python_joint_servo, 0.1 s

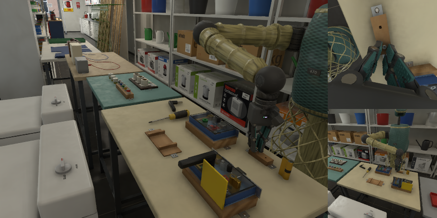R joints 94 15 78 102 91 78 24, 646 151 36, 0 0 -100, 89 -45 0, 14. Torso joints 638. Camera 1216 625 452, -38 -83 -40, -91 41 2
arm.servo_j([1.638, 0.254, 1.362, 1.778, 1.591, 1.367, 0.417])
arm.gripper.move(0.014)
torso.move(0.638)

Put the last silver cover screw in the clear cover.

arm.servo_j([1.638, 0.254, 1.362, 1.778, 1.590, 1.365, 0.409])
